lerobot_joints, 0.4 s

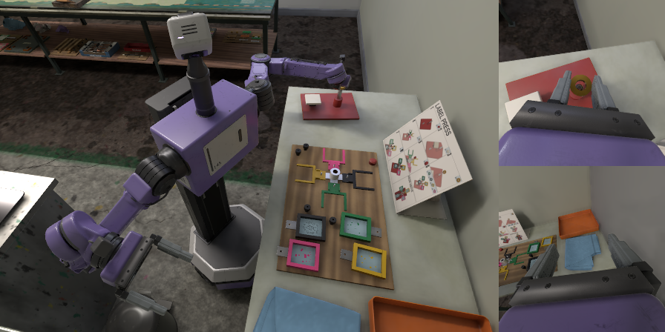R joints -15 62 -109 128 70 96 -32, 400 -414 431, 87 34 -36, 37 -93 3, 94. L joints 103 136 78 117 3 101 51, 177 753 147, -10 73 -68, 99 14 0, 40. Torso joints 735. Base. Camera 645 -428 986, -45 45 -77, 76 65 -5
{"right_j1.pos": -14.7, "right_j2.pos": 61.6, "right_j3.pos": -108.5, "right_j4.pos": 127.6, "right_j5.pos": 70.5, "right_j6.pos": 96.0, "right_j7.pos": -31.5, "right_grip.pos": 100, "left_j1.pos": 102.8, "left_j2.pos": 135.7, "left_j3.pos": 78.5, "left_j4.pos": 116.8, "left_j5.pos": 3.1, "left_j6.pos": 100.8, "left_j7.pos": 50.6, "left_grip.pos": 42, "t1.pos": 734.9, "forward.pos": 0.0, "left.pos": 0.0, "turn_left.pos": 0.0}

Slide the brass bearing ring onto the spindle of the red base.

{"right_j1.pos": -14.7, "right_j2.pos": 61.5, "right_j3.pos": -108.5, "right_j4.pos": 127.5, "right_j5.pos": 70.5, "right_j6.pos": 96.1, "right_j7.pos": -31.6, "right_grip.pos": 100, "left_j1.pos": 103.9, "left_j2.pos": 136.0, "left_j3.pos": 75.0, "left_j4.pos": 116.4, "left_j5.pos": 1.9, "left_j6.pos": 98.6, "left_j7.pos": 53.1, "left_grip.pos": 32, "t1.pos": 735.0, "forward.pos": 0.0, "left.pos": 0.0, "turn_left.pos": 0.0}
